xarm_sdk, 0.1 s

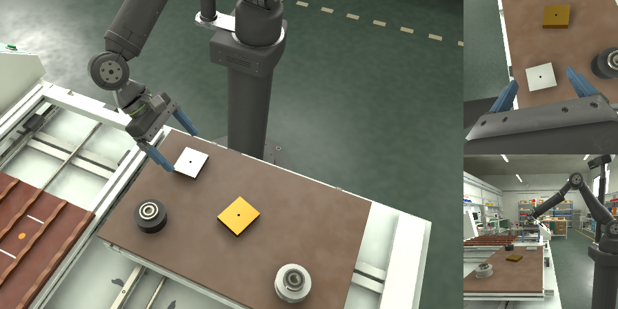R 63 -581 65, 64 -1 -77, -1 -100 0, 100. Camera 376 -1001 744, -24 54 -81, 91 41 0
arm.set_servo_cartesian([62.8, -580.7, 64.6, -179.9, -39.6, -0.9])
arm.set_gripper_position(770)

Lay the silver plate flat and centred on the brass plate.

arm.set_servo_cartesian([51.3, -576.1, 62.2, -179.4, -39.5, -0.1])
